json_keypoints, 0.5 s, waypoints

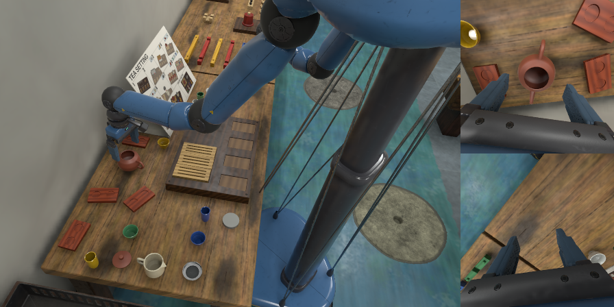R 508 -301 117, 0 0 -100, 0 100 0, 64. L 535 390 97, 0 0 -100, -29 96 0, 94. Base. Camera -265 762 985, 44 -52 -73, -71 -70 8
{"right": {"points": [508.9, -301.4, 237.0, 508.6, -342.9, 116.9, 508.3, -258.8, 117.2]}, "left": {"points": [535.0, 389.5, 217.4, 518.2, 444.1, 97.4, 551.6, 335.1, 97.3]}, "base": [0.0, 0.0, 0.000]}

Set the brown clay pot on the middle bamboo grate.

{"right": {"points": [509.0, -301.4, 237.0, 508.7, -342.9, 116.8, 508.3, -258.9, 117.1]}, "left": {"points": [535.1, 387.6, 146.0, 518.3, 442.2, 26.1, 551.7, 333.2, 26.0]}}
